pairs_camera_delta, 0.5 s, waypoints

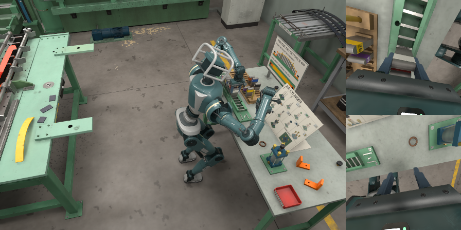R 571 7 1540, 0 69 73, 22 71 -67, 54. L 512 -198 1926, 1 67 74, -98 17 -14, 50. Base. Camera 2229, -1 -68 -73

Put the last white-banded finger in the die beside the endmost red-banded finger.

R: position x=+0 y=+0 z=+0 | L: position x=+0 y=+0 z=+0 rotation rx=-0.1 ry=-0.1 rz=+0.1 grip=+11 | base forward=+0 left=+0 turn_left=+0.0
